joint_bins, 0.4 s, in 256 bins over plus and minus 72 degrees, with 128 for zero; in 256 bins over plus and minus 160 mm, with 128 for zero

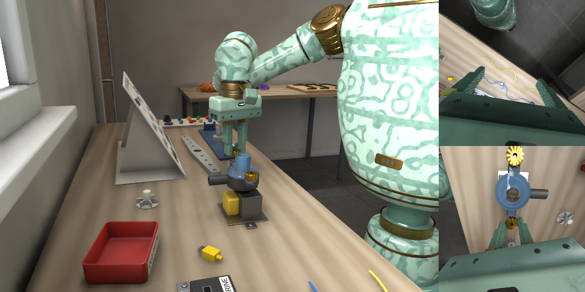R joints 49 46 -44 122 126 -146 -146, 391 -232 134, 0 0 -100, 99 -10 0, 25. L joints 97 63 -70 135 156 -133 124, 319 249 286, -1 0 -100, -1 100 0, 110. Torso joints 369. Base. Camera 847 327 366, -57 -77 -30, -81 59 0

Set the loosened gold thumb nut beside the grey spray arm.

126 139 129 130 121 142 159 0 128 128 128 128 128 128 128 255 128 128 128 128
